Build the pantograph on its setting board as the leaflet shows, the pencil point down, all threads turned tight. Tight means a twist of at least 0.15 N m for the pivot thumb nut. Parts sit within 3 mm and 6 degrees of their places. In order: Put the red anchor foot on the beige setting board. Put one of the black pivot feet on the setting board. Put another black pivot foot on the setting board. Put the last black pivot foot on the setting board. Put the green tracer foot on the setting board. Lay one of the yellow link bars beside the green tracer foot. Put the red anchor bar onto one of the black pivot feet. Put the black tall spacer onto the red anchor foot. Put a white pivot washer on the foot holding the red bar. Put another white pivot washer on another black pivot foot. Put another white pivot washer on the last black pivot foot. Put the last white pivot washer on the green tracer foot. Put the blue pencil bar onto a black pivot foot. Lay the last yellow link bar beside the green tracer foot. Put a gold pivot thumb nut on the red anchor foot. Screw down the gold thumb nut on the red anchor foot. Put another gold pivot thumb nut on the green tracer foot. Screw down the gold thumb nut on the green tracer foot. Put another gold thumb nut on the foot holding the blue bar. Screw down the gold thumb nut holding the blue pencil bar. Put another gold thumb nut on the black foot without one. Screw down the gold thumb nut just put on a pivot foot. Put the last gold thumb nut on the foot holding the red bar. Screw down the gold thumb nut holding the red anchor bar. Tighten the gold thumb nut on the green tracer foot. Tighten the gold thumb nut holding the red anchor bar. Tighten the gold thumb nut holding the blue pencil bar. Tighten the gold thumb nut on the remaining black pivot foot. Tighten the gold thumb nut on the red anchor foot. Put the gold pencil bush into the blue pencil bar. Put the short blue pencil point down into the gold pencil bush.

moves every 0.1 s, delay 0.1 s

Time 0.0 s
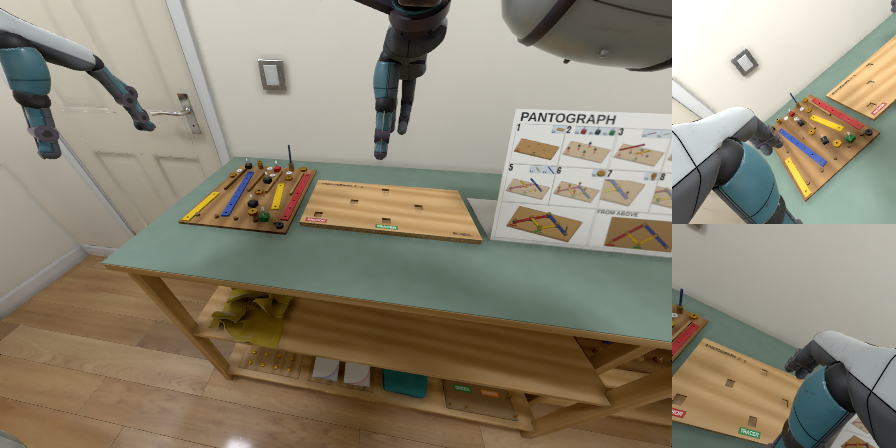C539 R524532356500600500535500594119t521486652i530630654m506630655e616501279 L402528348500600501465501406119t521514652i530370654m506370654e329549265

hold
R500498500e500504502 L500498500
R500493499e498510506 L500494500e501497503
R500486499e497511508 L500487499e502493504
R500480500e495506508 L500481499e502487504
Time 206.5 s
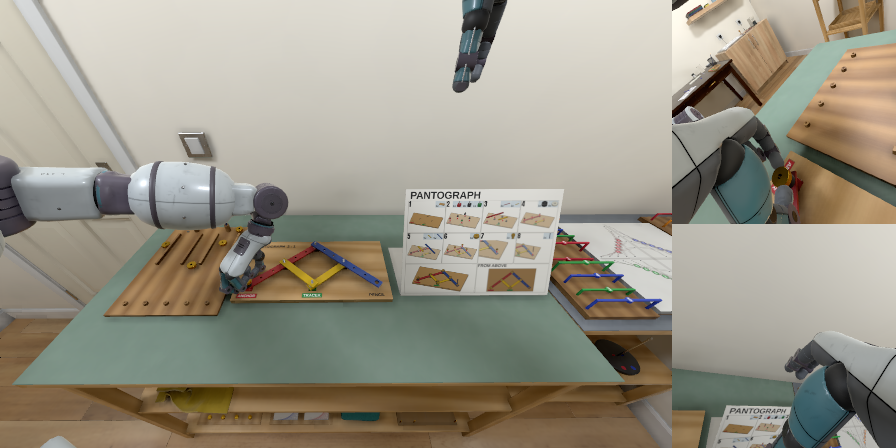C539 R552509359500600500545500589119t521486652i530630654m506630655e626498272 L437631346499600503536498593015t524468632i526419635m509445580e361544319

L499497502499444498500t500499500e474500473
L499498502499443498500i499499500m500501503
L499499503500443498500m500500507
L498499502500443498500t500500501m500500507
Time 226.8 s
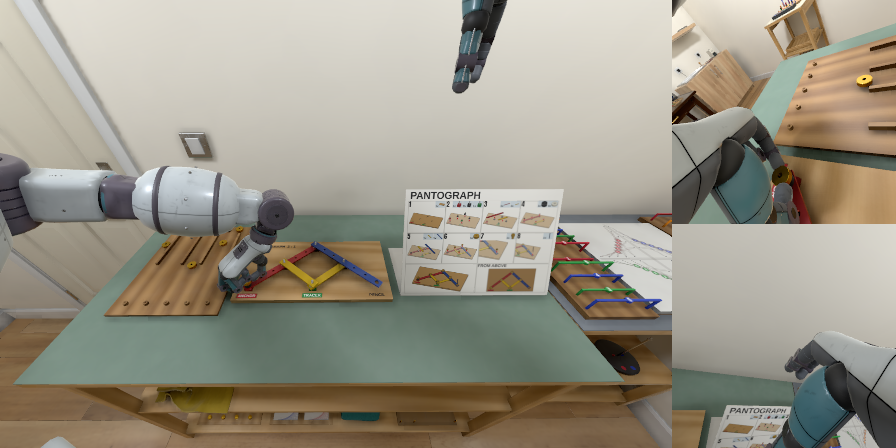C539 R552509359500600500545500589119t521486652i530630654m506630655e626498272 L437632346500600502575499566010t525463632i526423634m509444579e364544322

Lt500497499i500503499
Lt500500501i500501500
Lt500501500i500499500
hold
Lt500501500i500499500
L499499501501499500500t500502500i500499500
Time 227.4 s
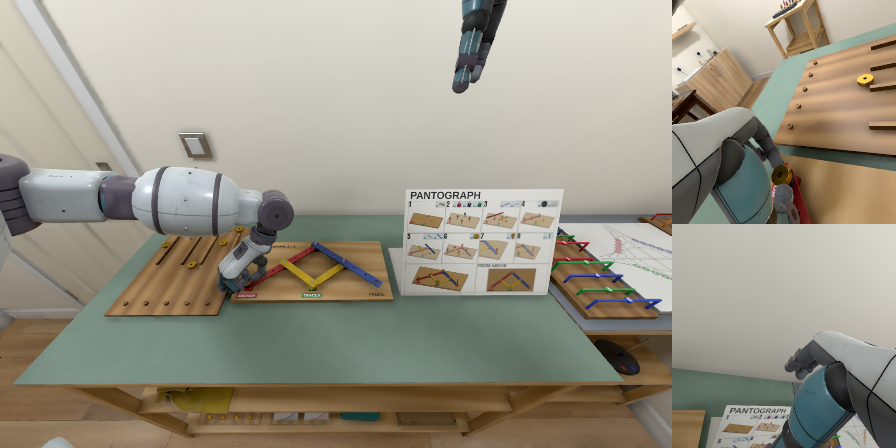C539 R552509359500600500545500589119t521486652i530630654m506630655e626498272 L437633346500600502575499566012t524465633i526421634m509444579e364544322

L498489501t500506500i499495500m500500501
L495479503500497500500t500507501i499492500m500501506
L482475509500488500500t500504500i499494500m500502509e485490486
L466478515500477499500t500500501m500502509e476491476
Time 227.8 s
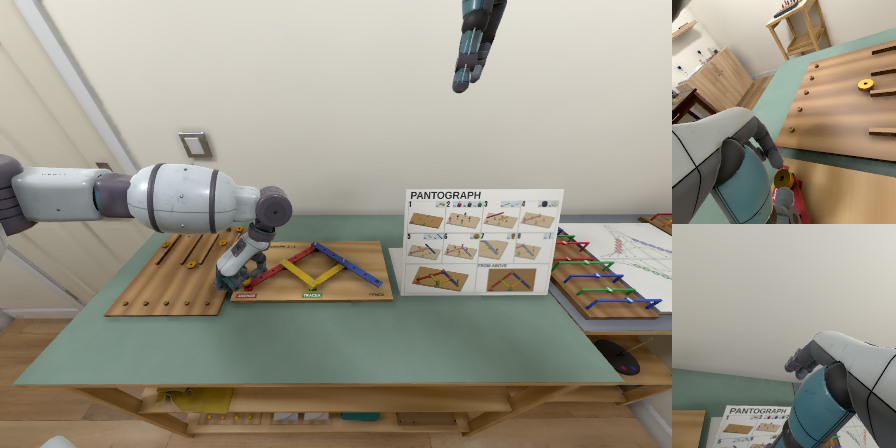C539 R552509359500600500545500589119t521486652i530630654m506630655e626498272 L436628346500600503573498569021t524471633i525415635m509445582e361542319

L454485521500468499500t500499500m500500507e470494469
L449492523500465499500t500499500m499500505
L447497525500464499500i500500501
L447500525500464499500
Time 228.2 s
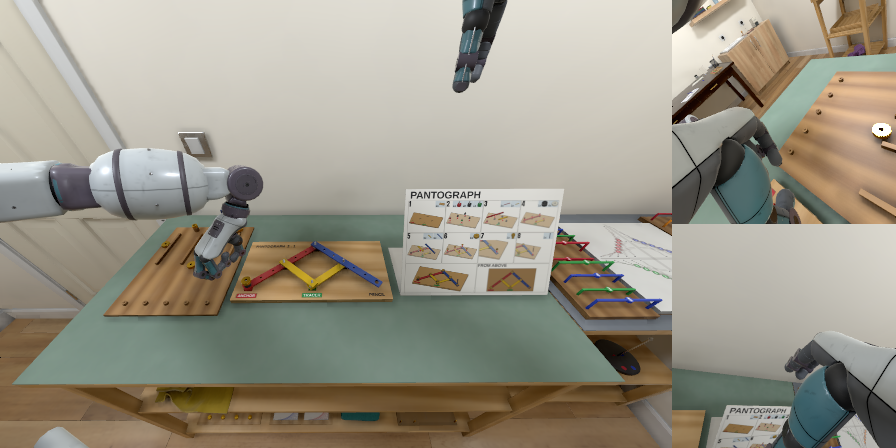C539 R552509359500600500545500589119t521486652i530630654m506630655e626498272 L418622355500600503537497593020t524470633i525414635m509446591e350540307

L448502524500464499500m500500501
L449505523500465500500
L452512522500467500500
L457520520501470500500e493501490
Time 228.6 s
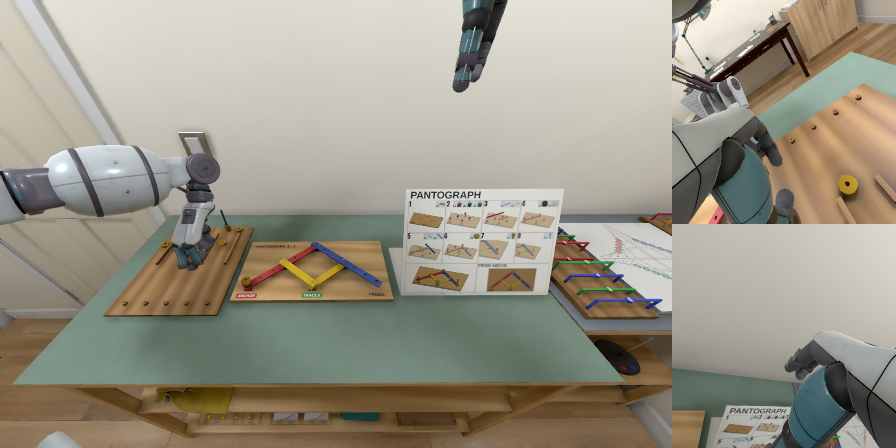C539 R552509359500600500545500589119t521486652i530630654m506630655e626498272 L396623364500600502488498599020t524470633i525414636m508446593e344542299

L471525514501480500500
L486523508501490500500
L497515501
L500505500
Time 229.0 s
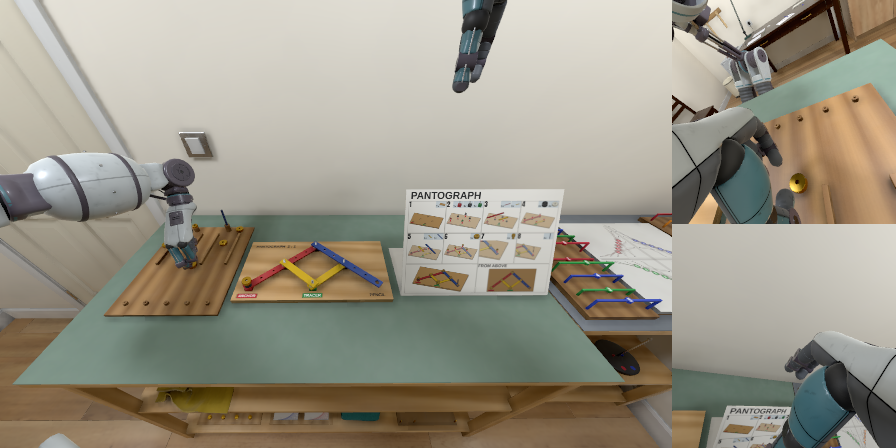C539 R552509359500600500545500589119t521486652i530630654m506630655e626498272 L386632369500600502464498593020t524470633i525414636m508446593e344543298

hold
hold
hold
L497509498499500499500t500499500i500501499
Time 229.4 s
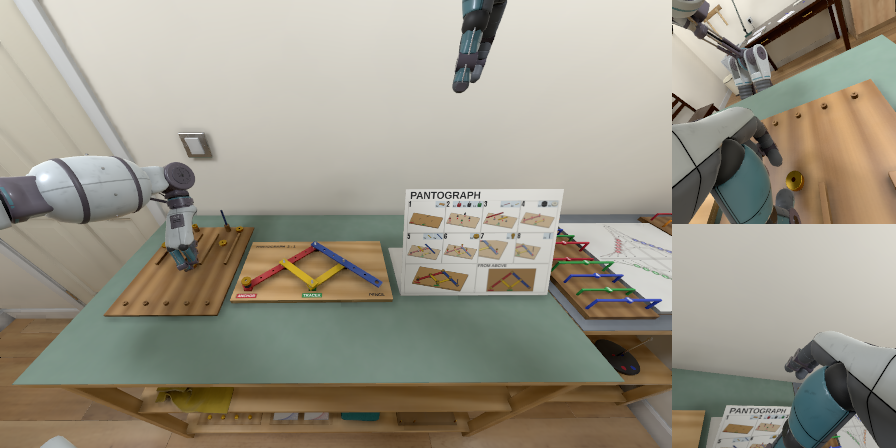C539 R552509359500600500545500589119t521486652i530630654m506630655e626498272 L386633369500600503464497593020t524470633i525414636m508446593e344543298

L496517497498500498500t500497500i500503499m500500499
L496520497t500499500i500501500m500499500
L499515499t500498499i500502499m500500499
L499509499t499500500i500500501m500500501
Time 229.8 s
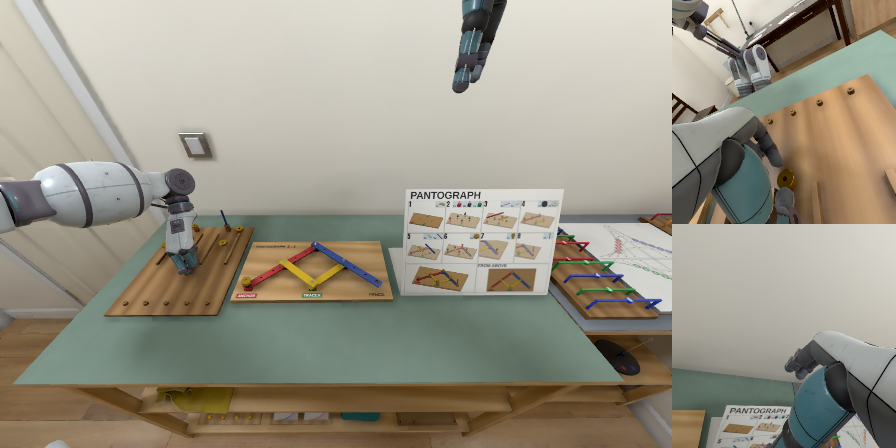C539 R552509359500600500545500589119t521486652i530630654m506630655e626498272 L385638368502600501464500593018t524468633i525415635m508446592e345544299

Lt500500501
L500500500500500500500t500501501i500499501
hold
hold
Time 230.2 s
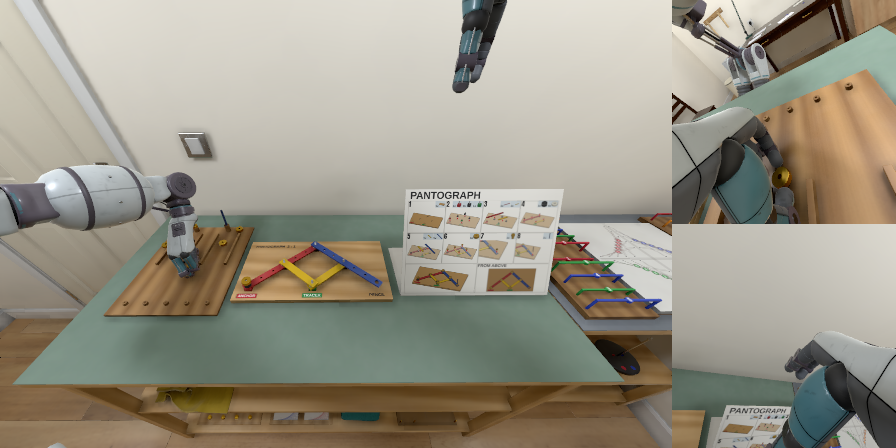C539 R552509359500600500545500589119t521486652i530630654m506630655e626498272 L385640368502600501464500593017t524468634i526416635m508446593e345545300

hold
Lt500498500i500501501
Lt500495500i500504501
hold
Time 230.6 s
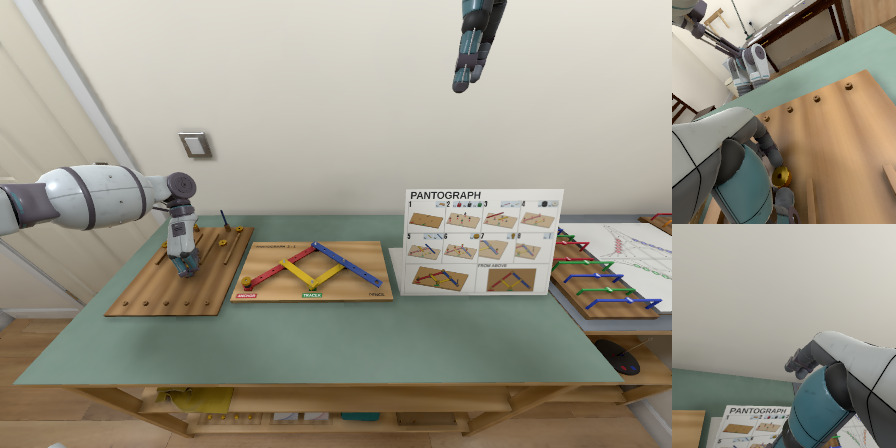C539 R552509359500600500545500589119t521486652i530630654m506630655e626498272 L385640368502600500464500593017t524468634i526416635m508446593e345544299

Li500505500
Lt500503500i501505500
Li501505500
Lt500501499i500501499
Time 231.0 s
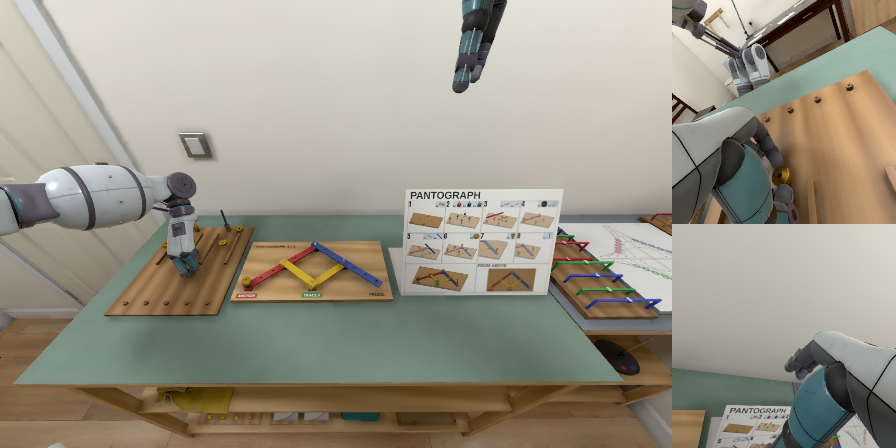C539 R552509359500600500545500589119t521486652i530630654m506630655e626498272 L385640368502600500464500593012t524466634i526420635m508446593e345544299

Lt500496498i500503498m500500497
Lt501493497i501504497m500501496
Li501505498
Lt501494498i501506498m500500496
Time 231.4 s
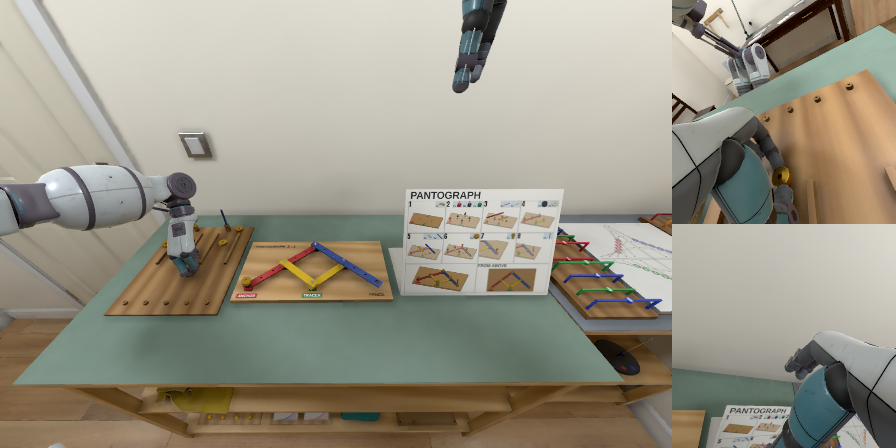C539 R552509359500600500545500589119t521486652i530630654m506630655e626498272 L385640368502600501464500593010t524464632i527422634m508446590e345545299

Lt500497500i500504499m500500496
Lt500499500i500502500m501500496
Lt500499500m501500496
Lm500500496
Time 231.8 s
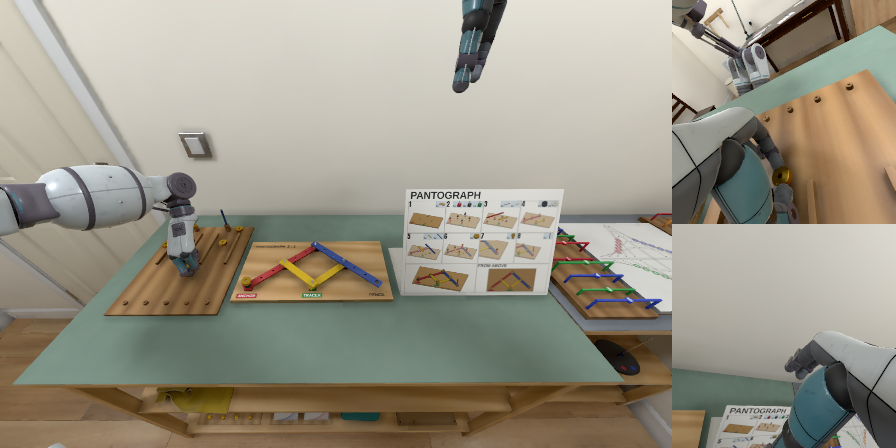C539 R552509359500600500545500589119t521486652i530630654m506630655e626498272 L385640368502600501464500593009t524464633i526422635m509447585e345544299

Lm500499497
L501492500
L502478500
L511464498500496500500
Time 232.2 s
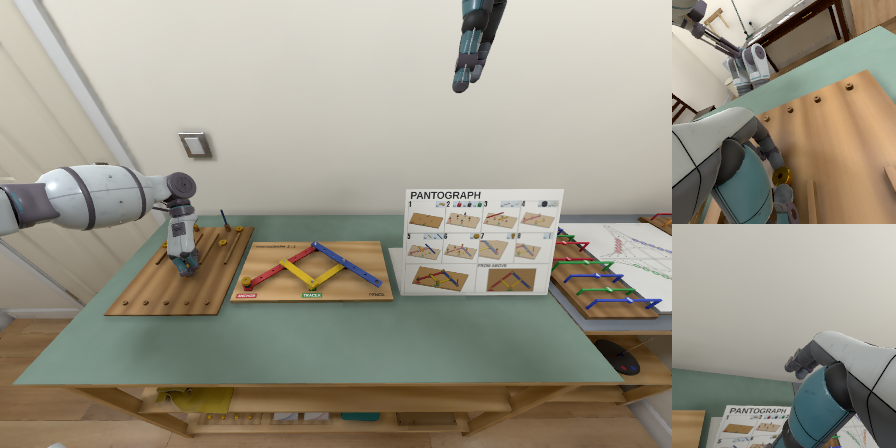C539 R552509359500600500545500589119t521486652i530630654m506630655e626498272 L385638368502600501464500593010t524464633i526422635m509446582e344544298

L525455496500491500500
L542458492499485500500t500498499i501503498m500499499
L558469490499479500500t500497499i501504498m500499498
L568484488499476500500t500496499i501505498e499494500
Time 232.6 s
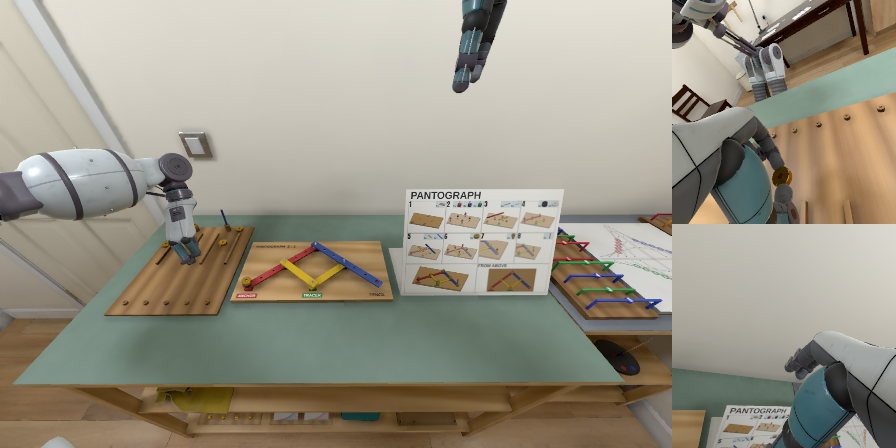C539 R552509359500600500545500589119t521486652i530630654m506630655e626498272 L397622366501600501451500587010t524464633i526422635m509445581e342542296

L573494488499474499500t500496498m500500498
L575498488499473499500t501495498i501506498
L575501486499472499500
L575501486500472498500t501494498i501507498
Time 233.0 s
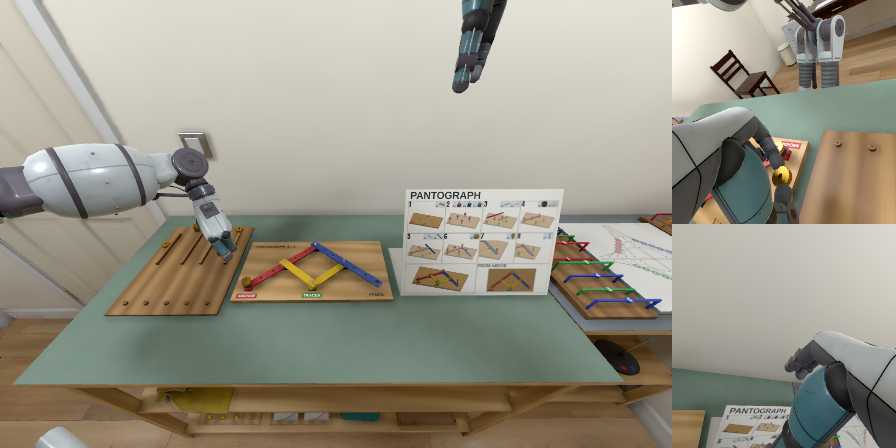C539 R552509359500600499545500589119t521486652i530630654m506630655e626498272 L426619361500600500424500564010t524464633i527423635m509445579e343541297

L575501486501472498500
L576501487501473498500t500493498e509497514
L576502487500473498500
L573506488500474498500
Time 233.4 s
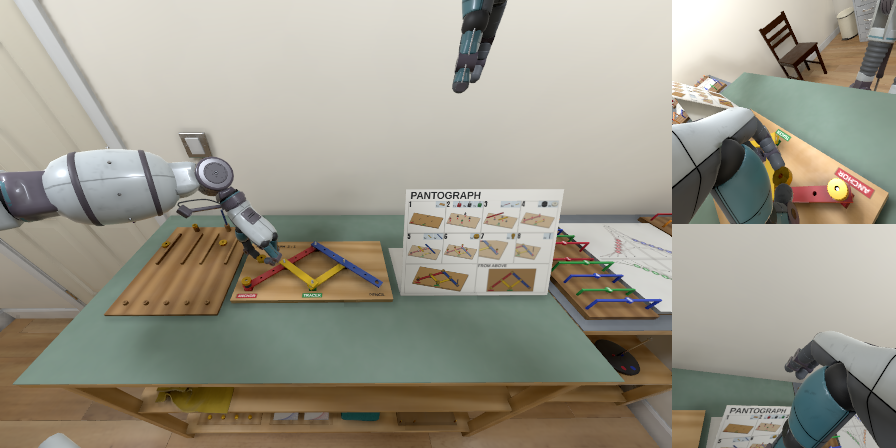C539 R552509359500600500545500589119t521486652i530630654m506630655e626498272 L455619356499600500405499532010t524464633i527423635m509445579e347540303

L569512488500475498500
L555518490501480498500
L535522493501487498500e516502518
L515520497e508501509
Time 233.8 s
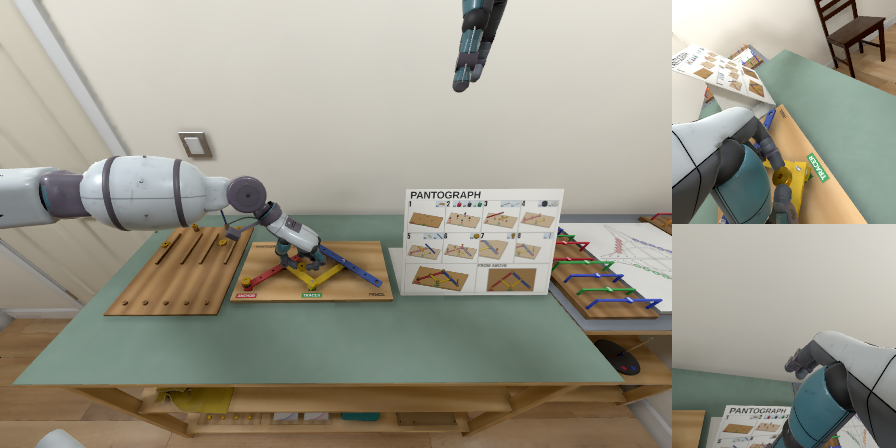C539 R552509359500600500545500589119t521486652i530630654m506630655e626498272 L480624352500600500400500502010t523464633i527423635m509445579e355541313

L504512499501498499500
hold
Lt502496499i501504498m500499499
Lt501498500i500503499m500499500
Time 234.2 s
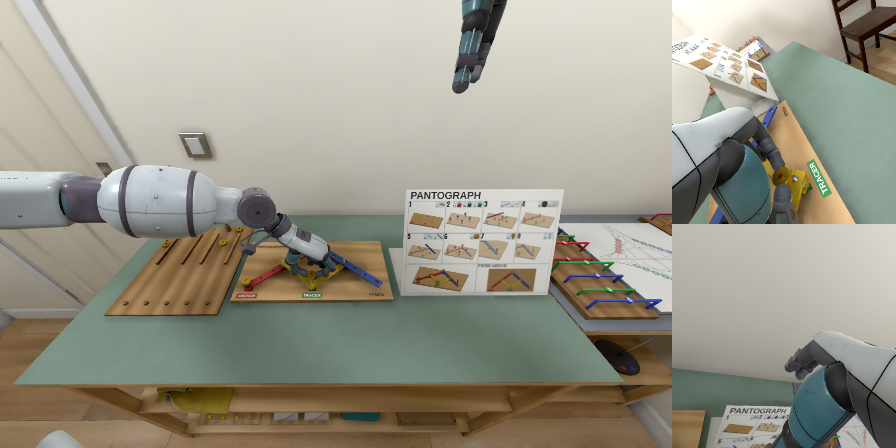C539 R552509359500600500545500589119t521486652i530630654m506630655e626498272 L482628352501600500400501499010t523464633i527423635m509445579e356541314

L501500501m500500501
Lt501497499m500501502
Lm500501502
L500500501
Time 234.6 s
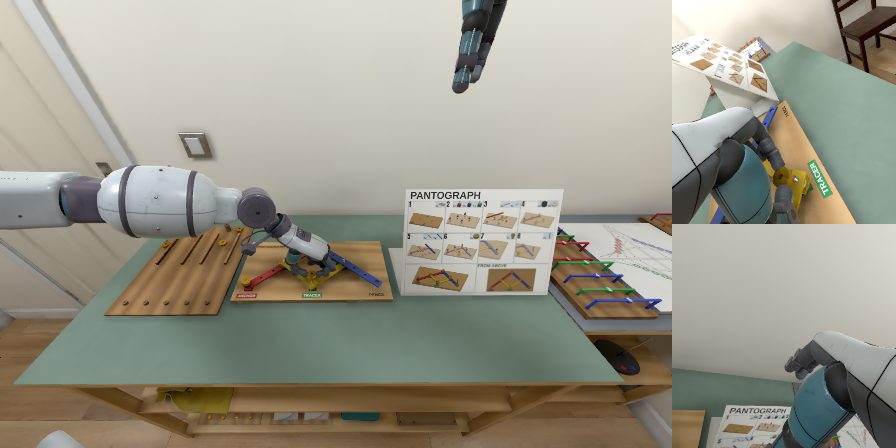C539 R552509359500600500545500589119t521486652i530630654m506630655e626498272 L482628352501600501400501499011t524465634i526423635m509445580e356541314

hold
L501500501
hold
hold
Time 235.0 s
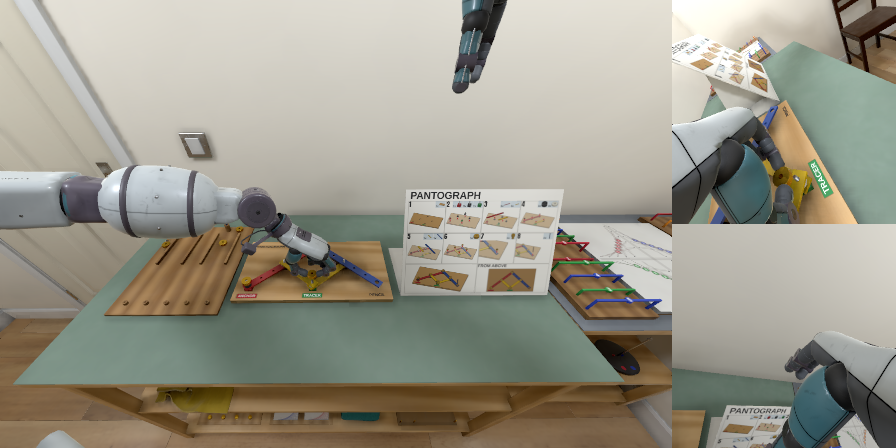C539 R552509359500600500545500589119t521486652i530630654m506630655e626498272 L483628352501600501400501499010t524465634i526423635m509445581e356542314

L499500495501500500500
L499500490502500501500
L499502491
L500504495
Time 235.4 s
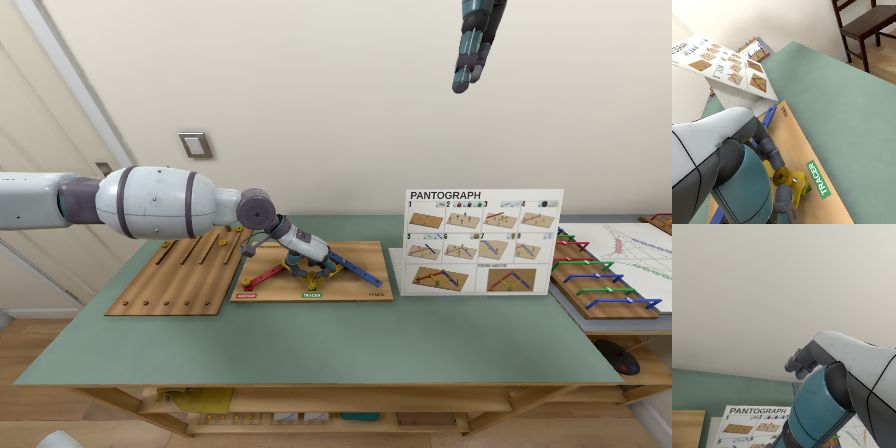C539 R552509359500600500545500589119t521486652i530630654m506630655e626498272 L482628350500600502400500499010t524465634i526423635m509445581e356542313

L500505499
L500505500
hold
hold
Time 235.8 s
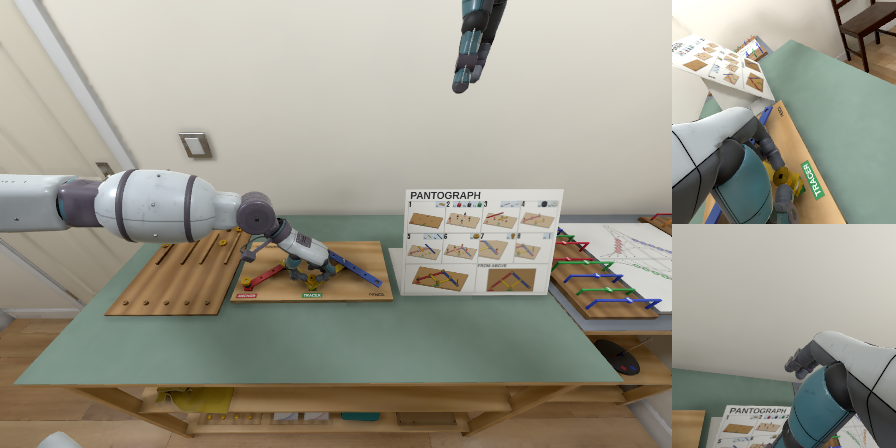C539 R552509359500600500545500589119t521486652i530630654m506630655e626498272 L482630349500600502400500499010t524465634i526423635m509445581e356542314

hold
hold
hold
hold
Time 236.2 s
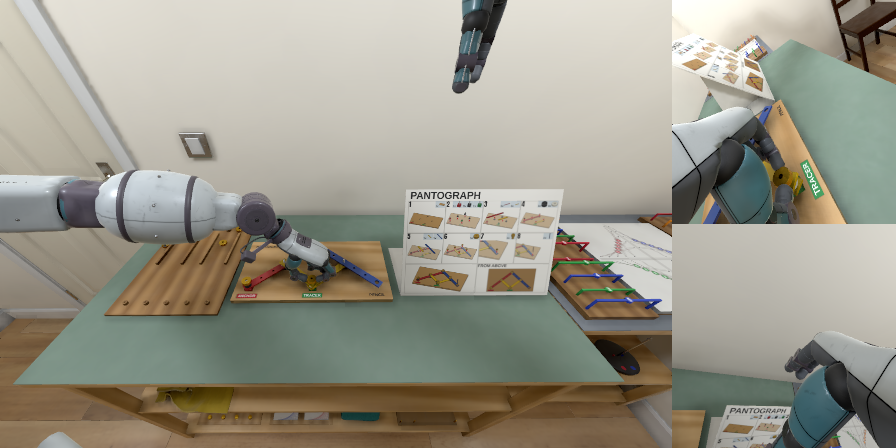C539 R552509359500600500545500589119t521486652i530630654m506630655e626498272 L482630349500600502400500499010t524465634i526423635m509445581e356542314

L500500499
hold
hold
hold
L500502500
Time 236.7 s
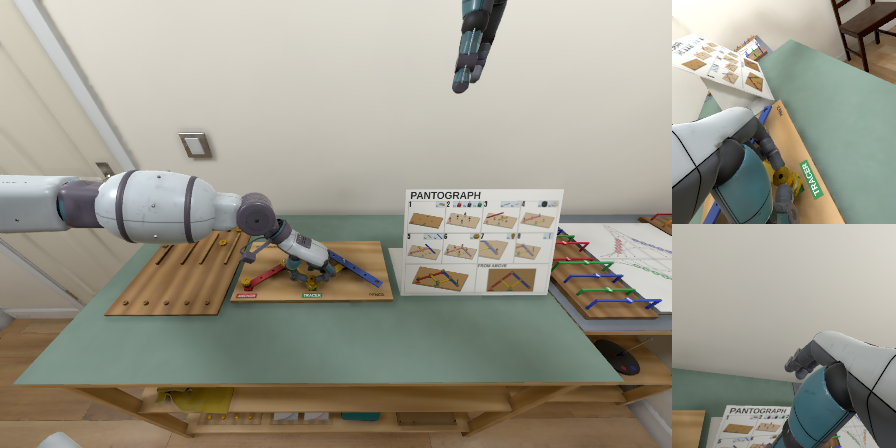C539 R552509359500600500545500589119t521486652i530630654m506630655e626498272 L482630349500600502400500499010t524465634i526423635m509445581e356542314

L500503500500501500500
L501503500500510500500
L501501500501520500500
L502501499501529501500
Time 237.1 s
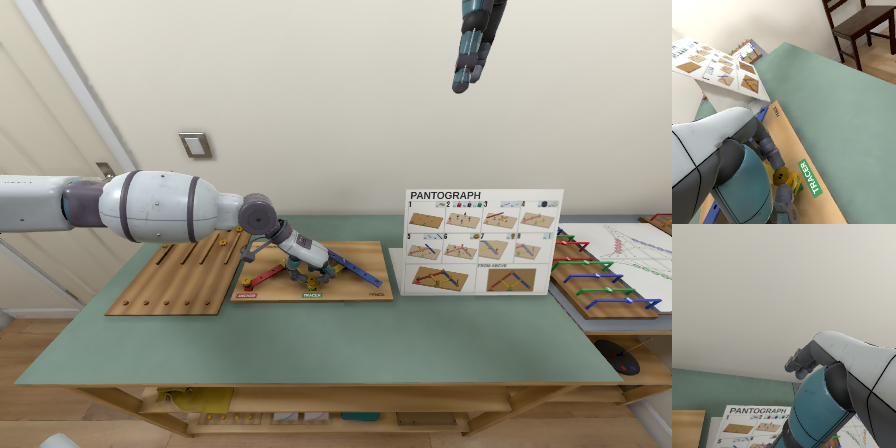C539 R552509359500600500545500589119t521486652i530630654m506630655e626498272 L483631349500600503401500511011t525465634i526423635m509445581e357543315

L502501499500535501500t500496499i501504498m500500501e521501521
L503501499500541501500m500499500
L502502499500546501500t500495498i501505498m500499499e534501530
L502502498500549502500t500494498
